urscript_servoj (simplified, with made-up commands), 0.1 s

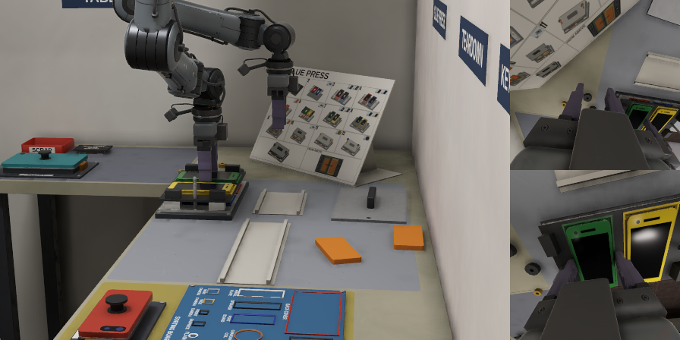R joints -6 2 -87 78 23 -74 65, 43 106 58, 0 0 -100, 0 -100 0, 74. L joints -38 -7 15 119 -23 -80 7, 193 283 143, 0 0 -100, -1 -100 0, 42. Torso joints 765. Base. Camera 380 -1779 556, -12 96 -25, 99 12 -1
right: servoj([-0.1062, 0.0382, -1.5147, 1.3594, 0.3996, -1.2943, 1.1266])
right: rq_move(54)
left: servoj([-0.6674, -0.1186, 0.2585, 2.0751, -0.4075, -1.3907, 0.1164])
left: rq_move(142)
set_torso([0.765])
set_base([0.000, 0.000, 0.0000])

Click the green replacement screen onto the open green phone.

right: servoj([-0.1039, 0.0416, -1.5193, 1.3714, 0.4040, -1.3033, 1.1260])
right: rq_move(35)
set_base([0.000, 0.000, 0.0002])
